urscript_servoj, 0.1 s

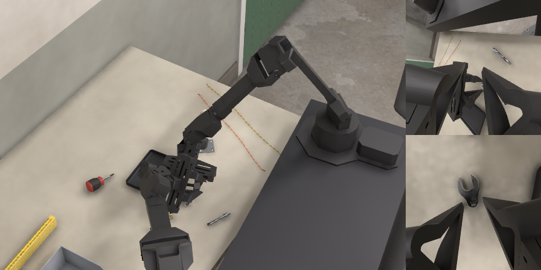R joints 41 36 100 11 39 114, 385 -158 753, -1 15 -99, 99 15 1, 31. L joints 53 45 66 53 55 18, 315 -96 888, -31 -67 -67, 2 70 -71, 27. Camera -194 933 2268, 30 -63 -72, -90 -44 0
servoj([0.7103, 0.6202, 1.7521, 0.1931, 0.6870, 1.9863]) # right
rq_move(134) # right
servoj([0.9317, 0.7824, 1.1506, 0.9183, 0.9670, 0.3218]) # left
rq_move(150) # left

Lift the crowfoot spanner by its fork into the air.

servoj([0.7112, 0.6212, 1.7507, 0.1933, 0.6888, 1.9864]) # right
rq_move(217) # right
